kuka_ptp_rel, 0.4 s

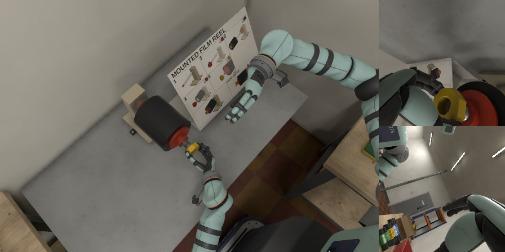R joints 59 67 -36 93 -40 76 66, 453 -147 447, 15 79 -60, -38 60 70, 81, tips 13 -13 102, 18 91 103, 3 92 104. L joints 35 11 -52 92 -1 -49 -58, 528 -73 149, 100 -3 2, 1 82 57, 46, tips 12 -9 105, 18 -66 105, 4 -67 106. Torso joints 330. Base. Camera 307 124 1053, 30 -26 -92, -72 -69 -4

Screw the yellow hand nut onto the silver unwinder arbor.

L: PTP_REL {A1 1.37, A2 -0.07, A3 0.24, A4 -1.99, A5 0.47, A6 1.30, A7 -0.10}
L: GRIP(30.7)
